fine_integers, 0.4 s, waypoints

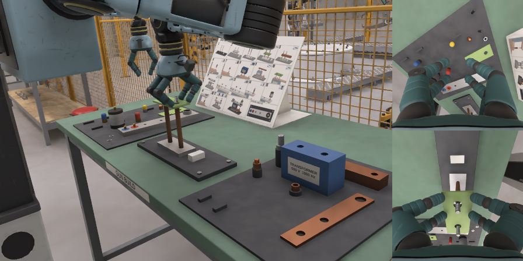R 333 -2 139, 0 1 -100, -100 1 0, 37, tips 19 -27 112, 19 27 112, -19 27 113, -19 -27 112. L 464 427 165, 0 0 -100, 86 -50 0, 27, tips 19 22 131, 19 -22 131, -19 -22 131, -19 22 131. Base. Camera -129 -778 381, 52 79 -33, 81 -58 -9
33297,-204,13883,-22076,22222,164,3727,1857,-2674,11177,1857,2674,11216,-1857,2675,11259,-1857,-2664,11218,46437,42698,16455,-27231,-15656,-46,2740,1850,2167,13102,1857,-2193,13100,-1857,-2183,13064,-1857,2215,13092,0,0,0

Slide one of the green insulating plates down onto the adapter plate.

33318,-269,13425,-22062,22214,164,2227,1857,-2474,11177,1857,2118,11012,-1857,2128,11053,-1857,-2104,11004,46431,42678,16464,-27226,-15652,-50,2749,1850,2172,13098,1857,-2156,13091,-1857,-2193,13058,-1857,2223,13086,5,-7,0
